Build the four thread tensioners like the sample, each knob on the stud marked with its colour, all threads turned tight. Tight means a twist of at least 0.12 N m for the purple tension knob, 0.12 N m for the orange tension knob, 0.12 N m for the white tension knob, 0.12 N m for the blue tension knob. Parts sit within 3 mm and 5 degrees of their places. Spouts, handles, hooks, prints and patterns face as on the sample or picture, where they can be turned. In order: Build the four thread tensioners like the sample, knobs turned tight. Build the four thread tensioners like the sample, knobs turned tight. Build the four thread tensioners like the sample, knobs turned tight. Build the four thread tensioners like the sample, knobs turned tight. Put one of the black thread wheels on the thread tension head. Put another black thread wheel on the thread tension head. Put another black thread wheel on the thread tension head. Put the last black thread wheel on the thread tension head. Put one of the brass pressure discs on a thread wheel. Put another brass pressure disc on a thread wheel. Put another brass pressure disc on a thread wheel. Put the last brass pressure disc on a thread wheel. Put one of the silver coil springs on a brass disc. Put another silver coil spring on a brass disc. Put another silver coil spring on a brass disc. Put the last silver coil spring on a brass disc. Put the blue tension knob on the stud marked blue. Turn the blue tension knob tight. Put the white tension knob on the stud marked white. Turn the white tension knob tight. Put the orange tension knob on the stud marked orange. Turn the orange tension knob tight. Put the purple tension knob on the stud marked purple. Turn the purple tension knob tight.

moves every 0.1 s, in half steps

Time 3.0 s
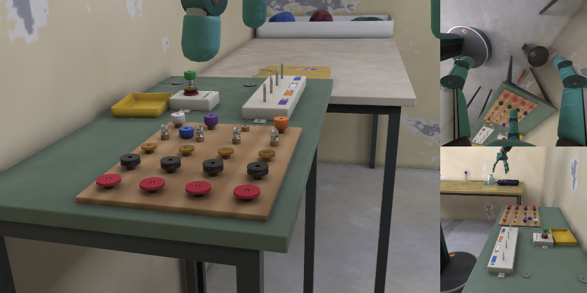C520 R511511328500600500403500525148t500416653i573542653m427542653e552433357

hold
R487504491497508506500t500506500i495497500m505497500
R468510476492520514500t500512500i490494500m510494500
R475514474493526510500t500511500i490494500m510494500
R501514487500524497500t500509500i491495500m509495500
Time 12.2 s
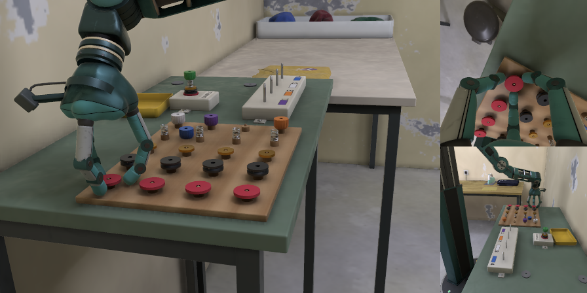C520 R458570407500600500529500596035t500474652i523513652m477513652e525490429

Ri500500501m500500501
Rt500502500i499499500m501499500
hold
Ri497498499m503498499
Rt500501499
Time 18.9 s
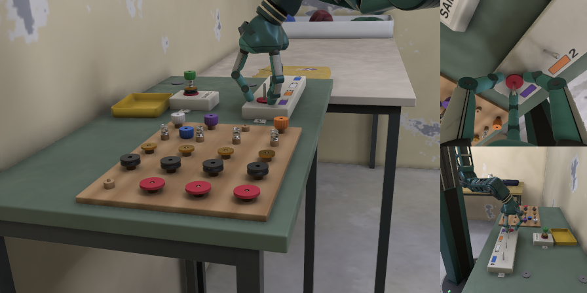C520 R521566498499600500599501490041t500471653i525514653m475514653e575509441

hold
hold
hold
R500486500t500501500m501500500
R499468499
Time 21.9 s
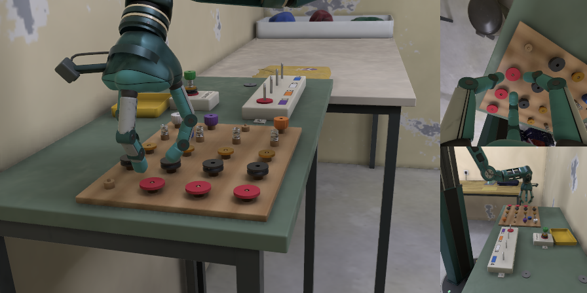C520 R474561402499600500529500596040t500472653i525514653m475514653e545502429

R499508499
hold
hold
hold
R501510501
R503522503
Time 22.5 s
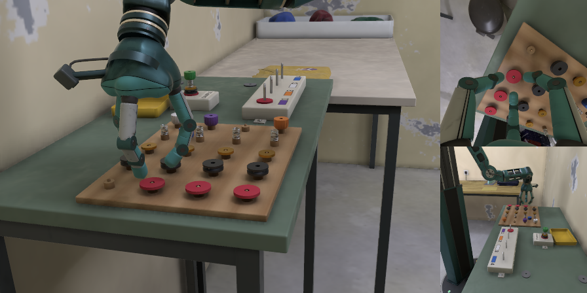C520 R474563402499600500527500596040t500472653i525514653m475514653e544501428

R503532503
R500534500
R500526500
R500516500
R500508500
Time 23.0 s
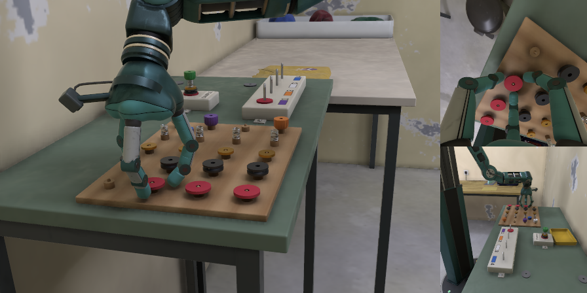C520 R474570402500600501527500596040t500472653i525514653m475514653e543501428

hold
hold
Rt500503500i497498500m503498500
Rt500502499i497498499m503499499
Rt500502499i497498499
hold
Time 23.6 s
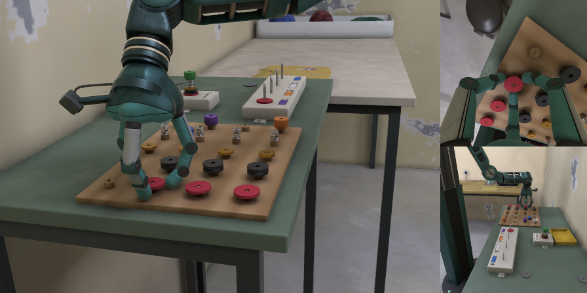C520 R474570402500600500527500596034t500474652i522513652m478513652e543501428

Rt500501500i498499500m502499500
hold
hold
Rt500500501m500500501
Ri498499500m501499500
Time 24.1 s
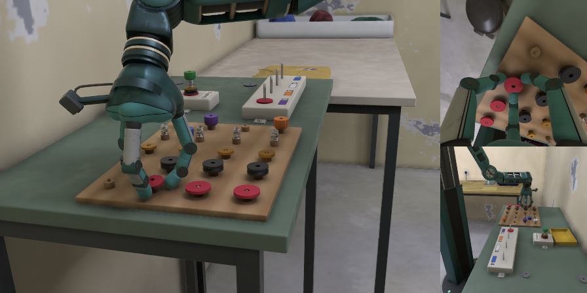C520 R474570402500600500527500596032t500475652i520512652m479512652e543501428

Rt500501500
hold
R500498500t500502499m502499499
R500492500
R501482501
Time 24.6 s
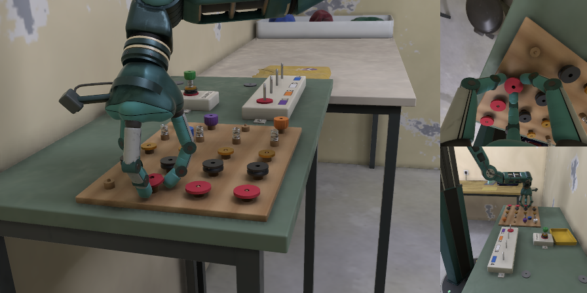C520 R474570402500600500527500596028t500476652i519511652m481511652e543501428

R506462511499508499500
R511446526499516499500
R520438546500522500500
R528440564500526500500
R536452579500528500500
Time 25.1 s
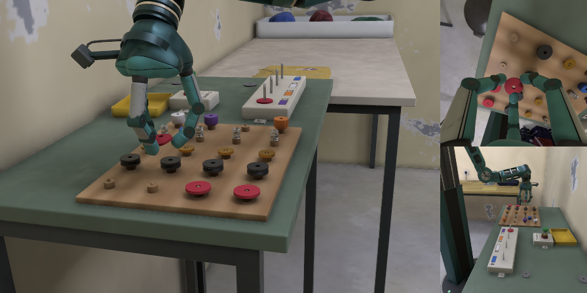C520 R478556411499600499541501591028t500476652i519511652m481511651e551505432

R541466592500530500500
R542484596501528499500
R542496596501528499500
R542502593501528499500
R544502594501528499500
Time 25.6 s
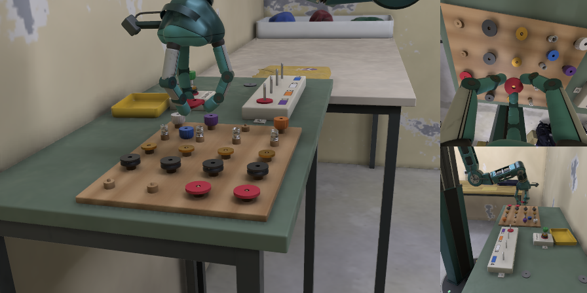C520 R489552436499600499563501577028t500476652i519511652m481511651e564508437

R542500596501528499500
R542500596503528500500
R541500595503528500500
R542500593501528499500
R542500593501528499500
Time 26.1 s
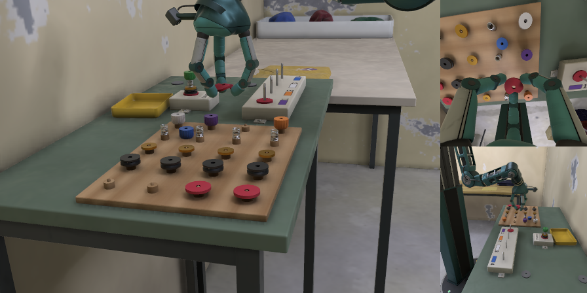C520 R501552461499600500581501558028t500476652i519511652m481511651e571509439

R541500595501528499500
R542500596501528499500
R542500596501528499500
R542502596503528500500
R541500595503528500500
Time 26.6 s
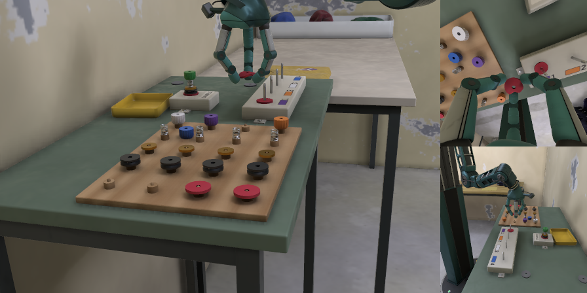C520 R512552486499600500594501535028t500476652i519511652m481511651e571508443

R541500595500528500500
R542500593500528500500
R538500586501528499500
R533500576501528499500
R527508560501528499500
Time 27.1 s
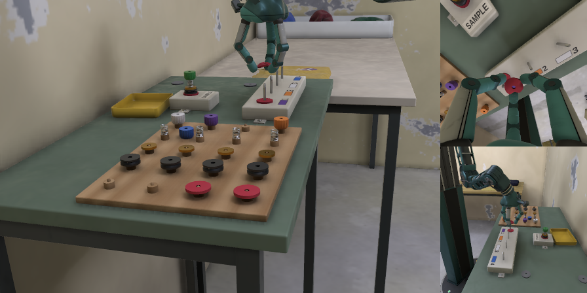C520 R523552509499600499599501510028t500476652i519511652m481511651e570507453

R522516544501526499500
R514520529503524500500
R506520517503520500500
R503518506500512500500
R500514503
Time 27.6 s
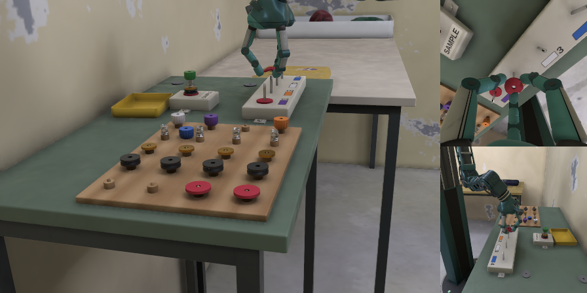C520 R526557516500600500600500491028t500476652i519511652m481511651e570506455

R499508501
R500504500
hold
hold
hold
R500504500
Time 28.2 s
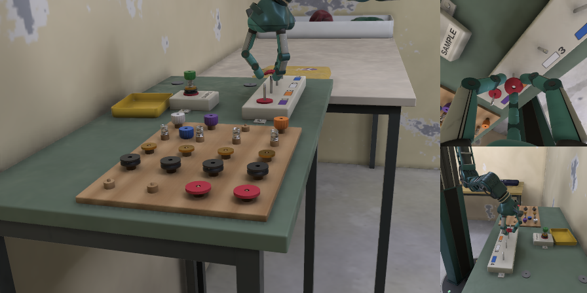C520 R526558517500600500600500491028t500476652i519511652m481511651e570506455

R499510501
R497510500
R499508499
R500504500
hold
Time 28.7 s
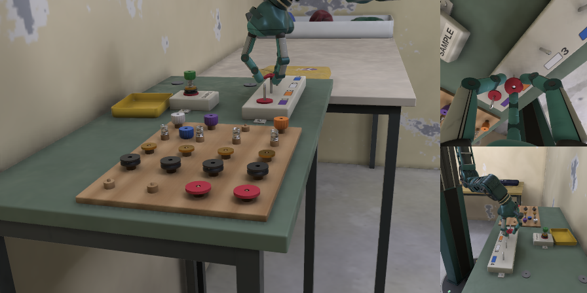C520 R526560517500600500600500491028t500476652i519511652m481511651e570506455

R500500500
hold
hold
R500496500
R500490500
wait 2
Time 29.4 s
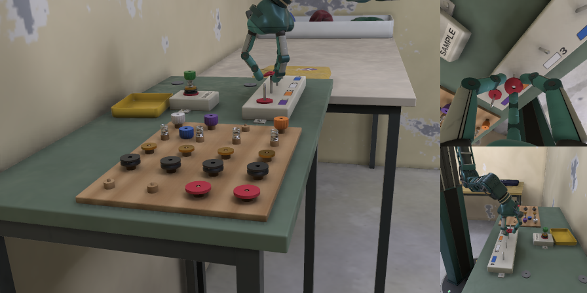C520 R526559517500600500600500491028t500476652i519511652m481511651e570506455

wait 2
R500502500
R500506500
R500508500
hold
R500502500501500499500
